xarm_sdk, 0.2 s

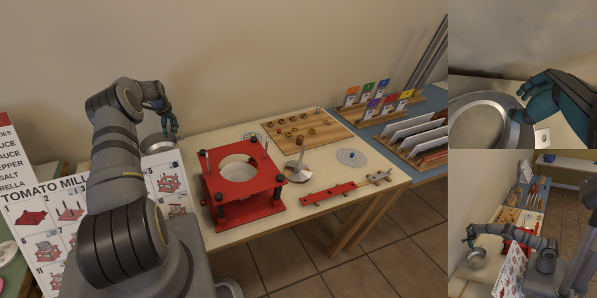R 628 -71 861, -29 25 -93, 71 -60 -38, 27, tips 13 20 104, 18 59 105, 3 60 105. Base. Camera -119 -112 1409, 71 -18 -68, -30 -95 -6
arm.set_servo_cartesian([628.2, -71.4, 861.1, -157.7, -0.1, 49.8])
arm.set_gripper_position(283)
arm.move_thumb(12.9, 19.7, 104.1)
arm.move_index(17.7, 58.9, 105.0)
arm.move_middle(3.3, 59.5, 105.2)
base.move(0.0, 0.0, 0.0)

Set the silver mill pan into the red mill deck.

arm.set_servo_cartesian([628.5, -71.0, 846.7, -157.8, -0.2, 49.8])
arm.set_gripper_position(282)
arm.move_thumb(13.0, 19.4, 104.1)
arm.move_index(17.7, 59.1, 105.1)
arm.move_middle(3.3, 60.0, 105.2)
